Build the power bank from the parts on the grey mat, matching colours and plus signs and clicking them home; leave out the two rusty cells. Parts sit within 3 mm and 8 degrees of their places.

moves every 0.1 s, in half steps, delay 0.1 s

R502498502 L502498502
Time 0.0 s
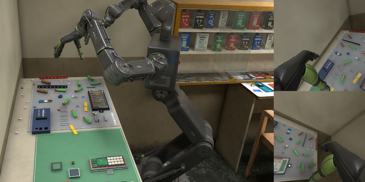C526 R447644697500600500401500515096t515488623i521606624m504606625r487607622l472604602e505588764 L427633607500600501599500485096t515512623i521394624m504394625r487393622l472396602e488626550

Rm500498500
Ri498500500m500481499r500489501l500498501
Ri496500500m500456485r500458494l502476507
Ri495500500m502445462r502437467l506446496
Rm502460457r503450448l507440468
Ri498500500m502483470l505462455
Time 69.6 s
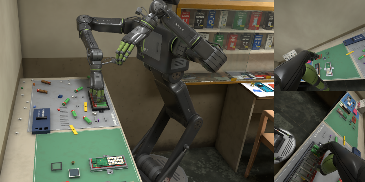C526 R459698640491596528529530409036t515526624i525577627m506575628r490540565l478539559e429619713 L499611550500600501583500556096t515512623i521394624m504394625r487393622l472396602e582604550

R436490584484456493500i499492499m500494498
R428498592484452491500i499494499m500496499
R426500590485450489500e525538597
R423500589485448487500e528544582
R420500593487446487500
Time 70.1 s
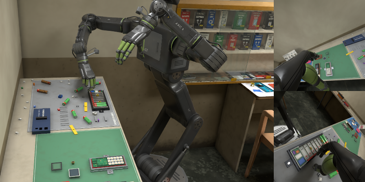C526 R441696661491599511565514425028t515525624i524569625m506568626r490540566l478539560e432623741 L499611551499600501583500556096t515512623i521394624m504394625r487393622l472396602e582604550

R424502590489448486500
R440512571491458488500
R461520545494472493500
R484514522499486496500
R497504507
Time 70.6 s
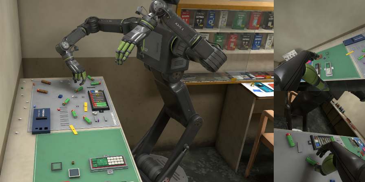C526 R425699679500600500588500453028t515525624i524568625m506568626r490540566l478539560e436629750 L499611551500600501583500556096t515512623i521394624m504394625r487393622l472396602e582604550

hold
R502498500500500502500
R502502500
R503516497500498502500
R505530497500496502500
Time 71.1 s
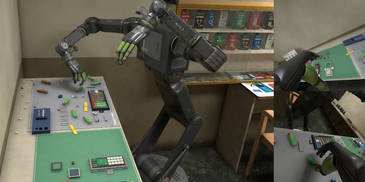C526 R425700679500600500589500454028t515525624i524568625m506568626r490540566l478539560e436629749 L499611551500600501583500556096t515512623i521394624m504394625r487393622l472396602e582604550

R503536497
R502534502
R502526502
R502516502
R502508502e496498493
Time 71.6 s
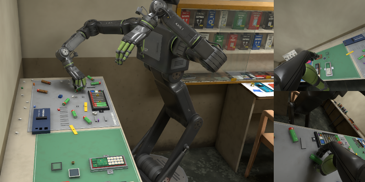C526 R425709678499600500589501455028t515525624i524568625m506568626r490540566l478539560e436633747 L499611551500600501583500556096t515512623i521394624m504394625r487393622l472396602e582604550

Rt500504500i500495500m500494500
R500498500
Rt500504500i500495500m500494500
Rt500504500i500495500m500494500
Rt500504500i500495500m500494499
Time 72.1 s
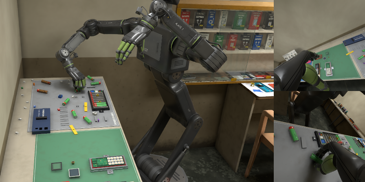C526 R425709678499600500589501455018t515529624i524563625m506562626r490540566l478539560e435633746 L499611551500600501583500556096t515512623i521394624m504394625r487393622l472396602e582604550

Rt500504500i500495500m500499499
Rt500502500i500499500m500498499
Rt501509497i499497498m500495498r500500499l501500498
Rt502515495i499494497m500492497r500500497
Rt502518494i499492497m499491496l501501497
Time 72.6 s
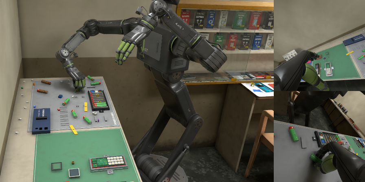C526 R425709678499600500589501455014t515531624i524560625m506559625r490540565l479539559e435633746 L499611551500600501583500556096t515512623i521394624m504394625r487393622l472396602e582604550

Rm499491496r500500497
Rr500500497l501500497
Rr500500497l500500498
Rr500500497l500500498
Rr500501497l500500498
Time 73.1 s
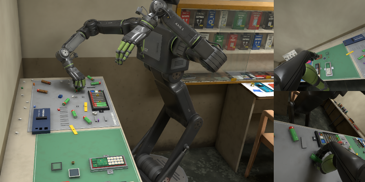C526 R425709678499600500589501455013t515531624i524560625m506559625r490540560l479540555e435633746 L499611551500600501583500556096t515512623i521394624m504394625r487393622l472396602e582604550

hold
Rr500501498l500501498
hold
R502498500
Rt501516495r499501499l500501499
hold
R502498502
Rr500502499
